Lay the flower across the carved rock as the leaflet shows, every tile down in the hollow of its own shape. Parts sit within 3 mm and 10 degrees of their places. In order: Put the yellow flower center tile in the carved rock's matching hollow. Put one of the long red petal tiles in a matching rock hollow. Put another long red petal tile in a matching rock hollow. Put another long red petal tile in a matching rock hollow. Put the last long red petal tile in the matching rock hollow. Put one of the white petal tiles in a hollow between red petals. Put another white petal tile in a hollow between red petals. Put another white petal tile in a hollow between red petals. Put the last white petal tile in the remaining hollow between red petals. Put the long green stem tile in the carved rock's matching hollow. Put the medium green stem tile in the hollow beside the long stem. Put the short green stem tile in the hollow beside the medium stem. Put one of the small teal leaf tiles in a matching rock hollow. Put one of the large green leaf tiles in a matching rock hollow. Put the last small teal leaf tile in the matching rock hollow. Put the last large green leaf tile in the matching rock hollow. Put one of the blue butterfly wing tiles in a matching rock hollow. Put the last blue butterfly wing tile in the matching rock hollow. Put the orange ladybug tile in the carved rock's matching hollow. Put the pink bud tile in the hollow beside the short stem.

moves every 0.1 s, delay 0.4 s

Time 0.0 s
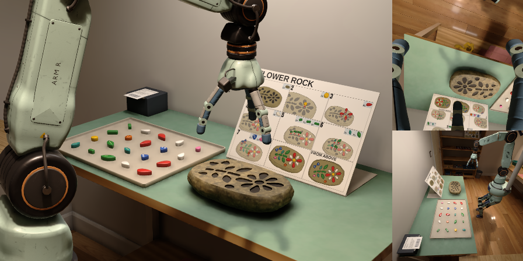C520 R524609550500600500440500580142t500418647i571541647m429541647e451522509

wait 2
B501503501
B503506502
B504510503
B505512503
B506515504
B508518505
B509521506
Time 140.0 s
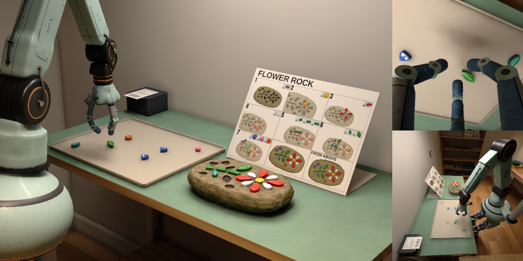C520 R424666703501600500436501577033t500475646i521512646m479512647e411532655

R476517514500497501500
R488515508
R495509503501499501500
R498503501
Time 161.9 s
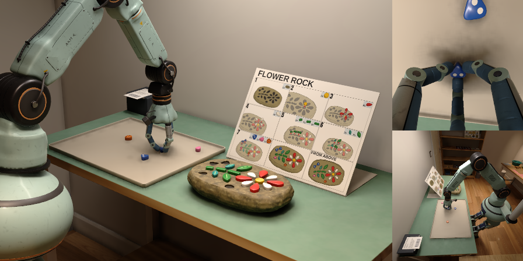C520 R473683706500600500448500586017t500485647i514508648m485509647e438552665

R514474484500509500500
R522475474500513501500
R529478467500516500500
R532482464500518500500
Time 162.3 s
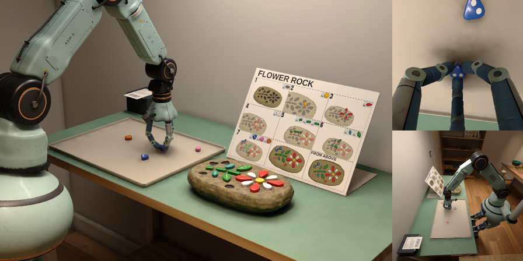C520 R474680706500600500448500586016t500485647i514508647m485509646e438550663

R532486463499518500500
R534489462499518500500
R535491461499518500500
R535493461500518500500
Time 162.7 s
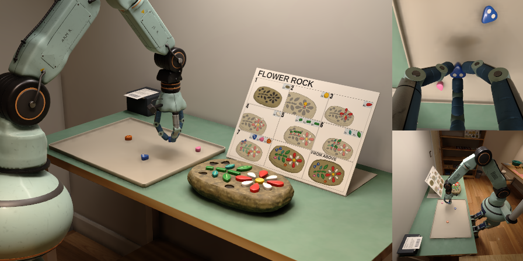C520 R483670696500600501465500594016t500485647i514508647m485509646e438544655

R535496461500518500500
R534498461499518500500
R534499461499518499500
R532501464499517499500
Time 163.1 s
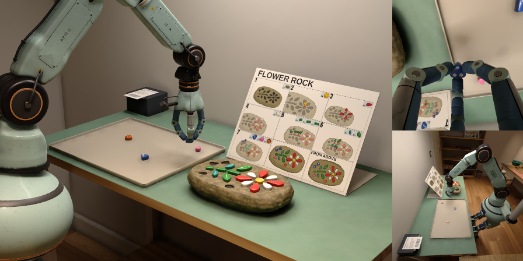C520 R499664677500600500495500600016t500485646i514508647m485509646e444543644

R526503470500514500500
R519505478500511500500
R513507486499508499500
R506505493
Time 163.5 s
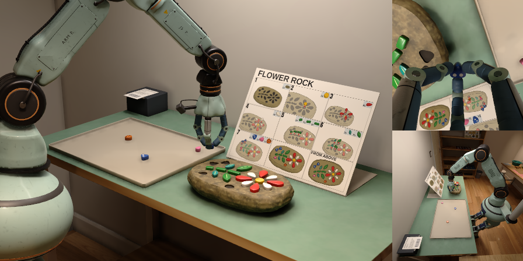C520 R513663662500600500519500598016t500485646i514508647m485509646e450545639

hold
hold
hold
R500503500
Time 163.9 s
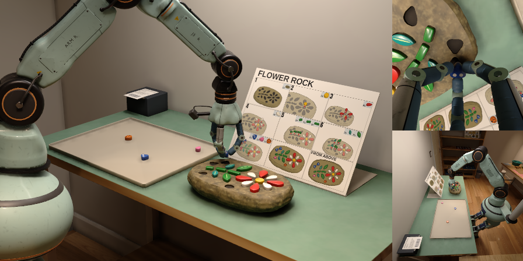C520 R522665652500600500536500593016t500485646i514508647m485509646e455549635

R500506500500499500500
R499508500
R499507500
R500506500
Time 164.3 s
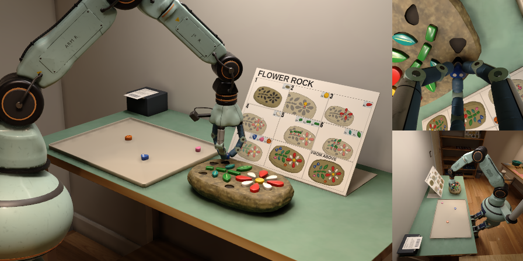C520 R522666651500600500536500593016t500485646i514508647m485509646e456549635

R500504500
R500502500
R500501500
Ri496497498
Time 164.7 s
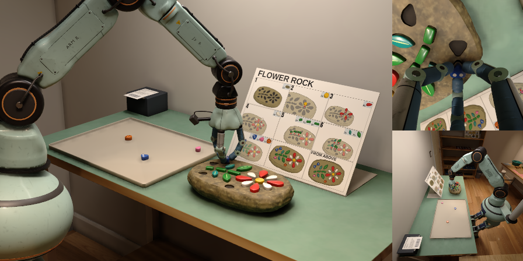C520 R522669651500600500535500594016t500485646i514508647m485509646e457550636

hold
Rt500502499i497498498m503499499
Rt500501500i499499500m501500500
R500499500t500499500i501501500m499501500
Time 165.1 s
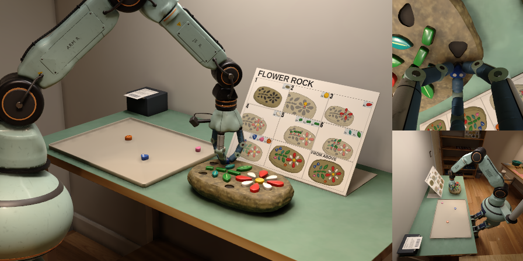C520 R522670651500600500535500594016t500485646i514508647m485509646e457551636

Rt500497500i503502500m497501500
Rt500495500i504503500m496502500
hold
Rt500497500m499501500
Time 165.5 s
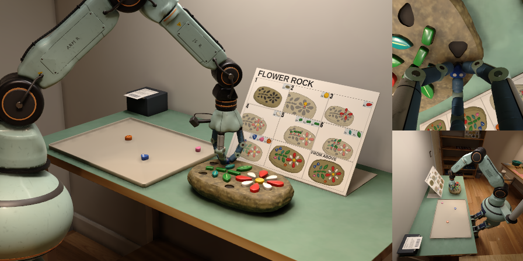C520 R522670651500600500535500594017t500484647i514508647m485509646e457551636

Rt500498500
R500499500
R499494501
R496489503
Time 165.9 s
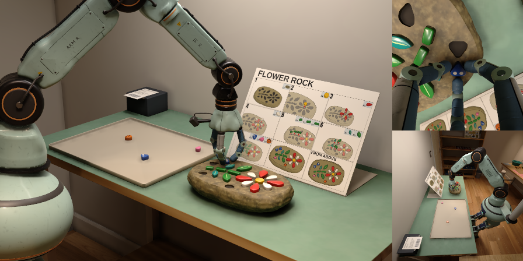C520 R522670651500600500535500594027t500479647i518511647m481511647e457551636

R486487509500504500500
R475488516500510500500
R465492522500515500500
R459497526500518500500
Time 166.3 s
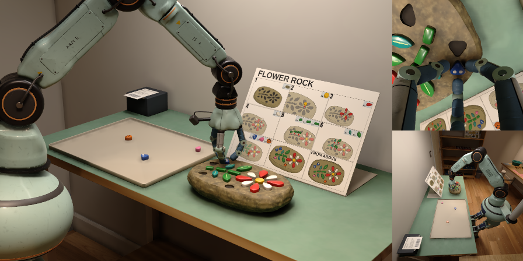C520 R521668652500600500535500594028t500478647i519511647m481511647e457550636

R457500527500519501500
R457502527500519501500
R457503528501520501500
R457504527501520500500
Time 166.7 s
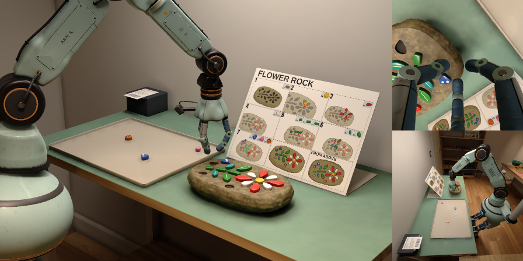C520 R507664661501600500554500584028t500478647i519511647m481511647e446542639

R456506527500520500500
R457507528500520501500
R458510528501520501500
R459512526501520501500
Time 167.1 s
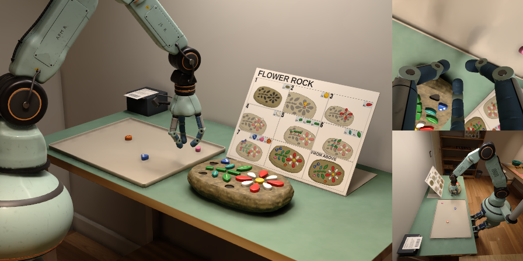C520 R491665671500600500573500568028t500478647i519511647m481511647e440539642

R463514523500518501500
R470516519500516500500
R480516513501512500500
R489514506501508501500
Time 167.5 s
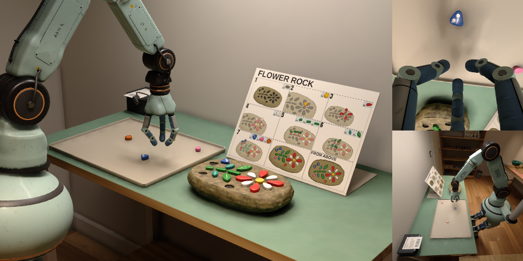C520 R469669684500600500592500540028t500478647i519511647m481511647e431537649

R495509502
R499503501500501500500
hold
hold
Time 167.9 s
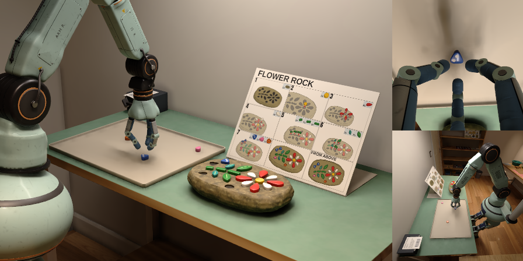C520 R460676690500600500598500522028t500478647i519511647m481511647e430539655

R500505500
R500511500
R500513500
R500512500
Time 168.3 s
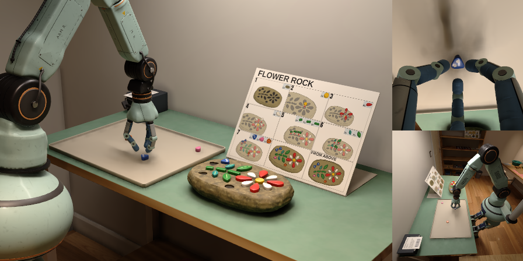C520 R460677691500600500598500521028t500478647i519511647m481511647e430540655

R500509500
R500506500
hold
hold
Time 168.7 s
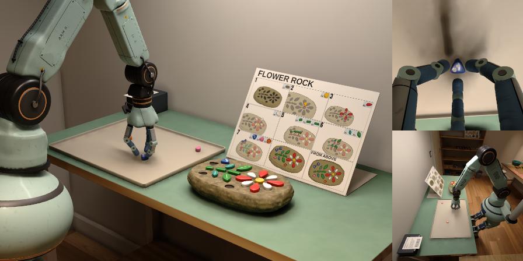C520 R460681691500600500598500521028t500478647i519511647m481511647e432542657

hold
Rt500506500i495497500m504497500
hold
Rt500506500i495497500m504497500
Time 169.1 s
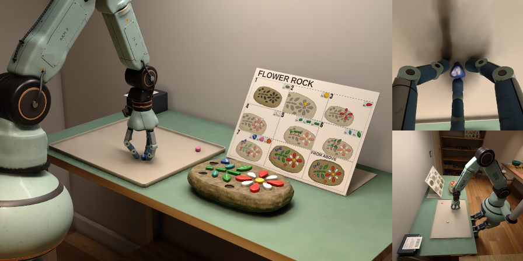C520 R460683691500600500598500521028t500478647i519511647m481511647e433544659

Rt500506500i494497499m504498500
Rt500501499i498499499m501500499
Rt500504498i495497497m505497498
R501497500m505497497
R501490500
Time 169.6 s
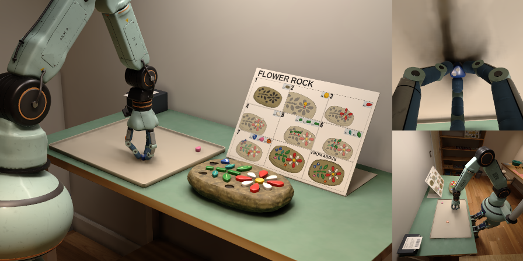C520 R460683691500600500598500521017t500484647i514508647m485509647e433544659

R505482496
R513474489
R524472482m504498498
R534474475500501500500
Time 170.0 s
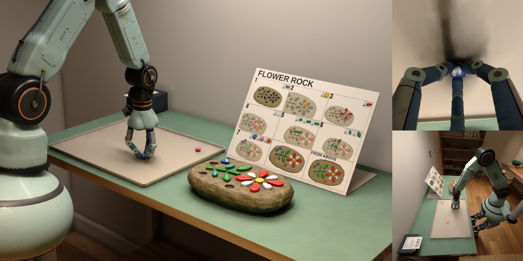C520 R460681691500600500598500521016t500484647i514508647m485508646e432543658

R540479470500502500500
R543484468
R543488467499501500500
R545491466499502500500
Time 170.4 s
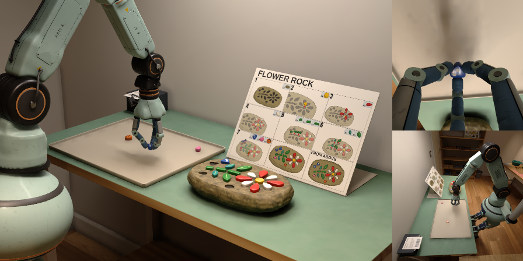C520 R470670683500600500598500521016t500484647i514508647m485509646e431537649

R545494466
R545497466500501499500
R543499467500502499500
R539502471
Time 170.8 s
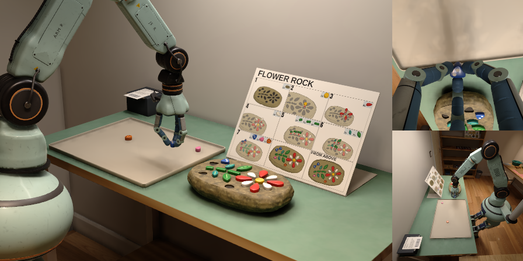C520 R489664669499600500598500518016t500484647i514508647m485509646e437537641

R530505477499501500500
R521507484
R512506491
R505503496
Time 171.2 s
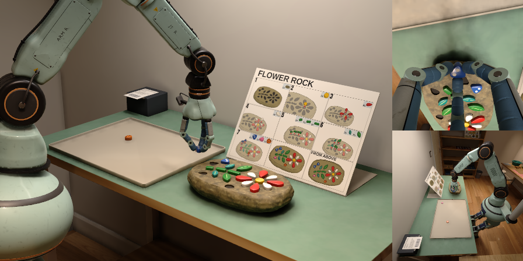C520 R505663656500600501599500516016t500484647i514508647m485509646e444540637

hold
hold
hold
R499503501
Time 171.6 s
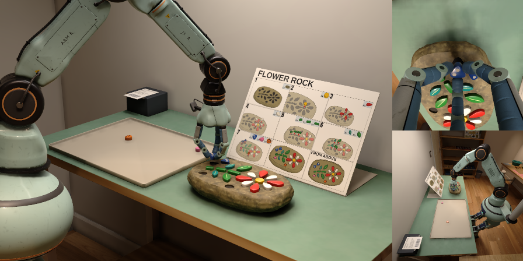C520 R513666650499600500599501516016t500484647i514508647m485509646e451544635

R499506501500499499500
R499507500
R500507500500500500500
R500506500
R500504500
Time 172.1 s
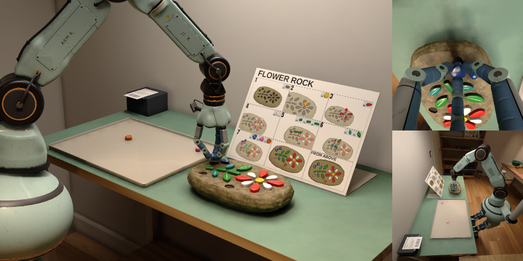C520 R513666650500600500599500516016t500484647i514508647m485509646e451545635

hold
R500501500
hold
hold
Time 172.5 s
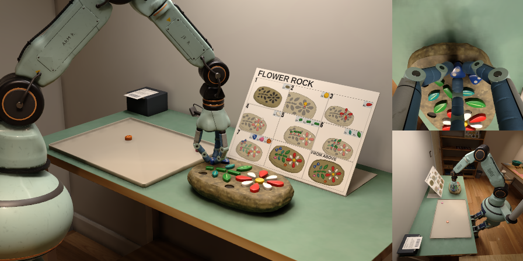C520 R513669650500600500599500516016t500484647i514508647m485509646e452546635

Rt500503499i497498499m503498499
Rt500501500i499499500m501499500
R500499500t500499500i501501500m499501500
Rt500497500i503502500m497502500
Rt500495500i504503500m496503500
Rt500494500i505503500m495503500
